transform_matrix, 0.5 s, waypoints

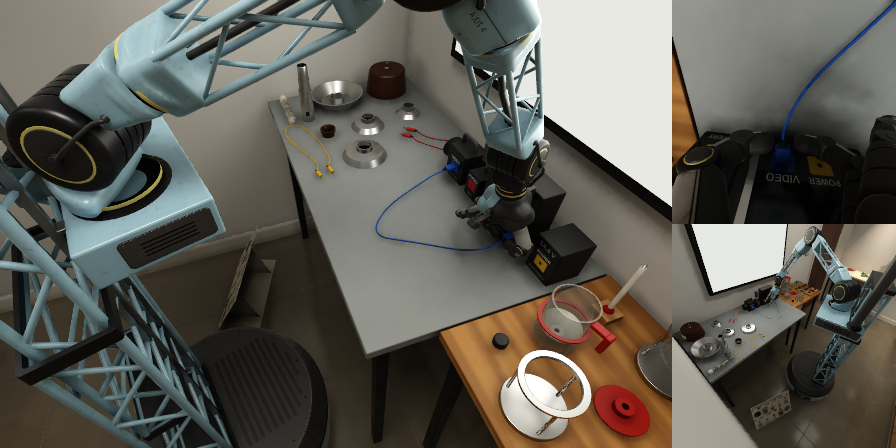R 746 -272 842, 17 -2 -98, 15 99 1, 23, tips 0 -24 158, 30 120 161, 0 22 160, -30 125 157. Base. Camera 119 -599 1562, 33 61 -72, 84 -54 -6
matrix: -0.974 0.146 0.174 0.746 0.145 0.989 -0.017 -0.272 -0.175 0.009 -0.985 0.842; gripper: 0.023; thumb: 0.000 -0.024 0.158; index: 0.030 0.120 0.161; middle: 0.000 0.022 0.160; ring: -0.030 0.125 0.157
base: 0.000 0.000 0.000

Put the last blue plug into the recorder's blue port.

matrix: -0.974 0.146 0.175 0.747 0.145 0.989 -0.017 -0.272 -0.175 0.009 -0.984 0.842; gripper: 0.010; thumb: 0.000 -0.019 0.158; index: 0.030 0.125 0.156; middle: 0.000 0.013 0.160; ring: -0.030 0.123 0.158
base: 0.000 0.000 -0.001
